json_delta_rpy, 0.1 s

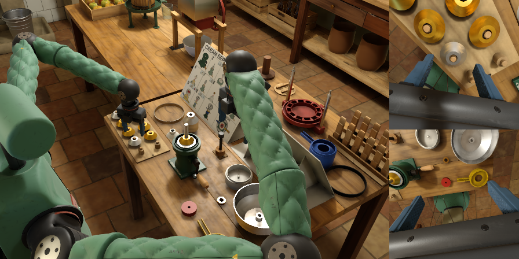R 633 -182 394, 0 0 -100, 0 -100 0, 110. L 515 321 78, 0 0 -100, 58 -82 0, 69. Base. Camera 68 -828 1112, 42 64 -65, 84 -55 0

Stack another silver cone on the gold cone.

{"right": {"position": {"x": 0.3, "y": -0.3, "z": -0.2}}, "left": {"position": {"x": 0.1, "y": -0.9, "z": -0.7}}}
